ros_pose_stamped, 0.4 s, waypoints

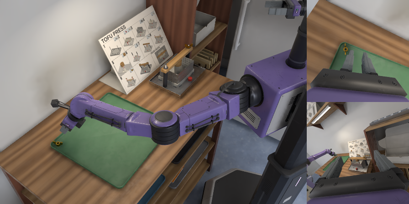R 403 -208 379, 60 80 -7, 78 -60 -18, 94. L 421 796 78, 41 34 -84, 65 -76 1, 27. Base. Camera -496 880 1055, 63 -34 -70, -47 -88 0
right_pose: {position: {x: 0.4035, y: -0.2082, z: 0.3785}, orientation: {x: -0.680, y: -0.269, z: -0.580, w: 0.358}}
right_gripper: {position: 0.0940}
left_pose: {position: {x: 0.4205, y: 0.7957, z: 0.0776}, orientation: {x: -0.900, y: -0.334, z: -0.263, w: 0.093}}
left_gripper: {position: 0.0271}
base: {forward: 0.0000, left: 0.0000, turn_left: 0.000}

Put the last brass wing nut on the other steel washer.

right_pose: {position: {x: 0.4038, y: -0.2081, z: 0.3784}, orientation: {x: -0.680, y: -0.269, z: -0.580, w: 0.358}}
left_pose: {position: {x: 0.4073, y: 0.8492, z: 0.0671}, orientation: {x: -0.895, y: -0.331, z: -0.281, w: 0.104}}
